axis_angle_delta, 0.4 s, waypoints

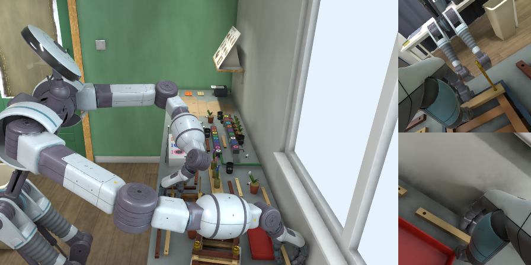R 1003 -348 20, 0 0 -100, 100 0 0, 34, tips 21 31 153, 33 85 154, 9 85 154. L 564 -9 40, 1 -2 -100, 100 2 1, 10, tips 22 -41 153, 34 -71 155, 8 -72 154. Base. Camera 594 -1276 976, 6 90 -42, 100 -5 3

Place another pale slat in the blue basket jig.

right position: 0.0 0.1 -0.2; gripper: 2.5; thumb: 0.0 0.4 0.0; index: 0.0 -0.4 0.0; middle: 0.0 -0.5 0.0
left gripper: 1.1; thumb: 0.0 0.1 0.0; index: 0.0 -0.1 0.0; middle: 0.0 -0.1 0.0
base: 0.0 0.0 0.0
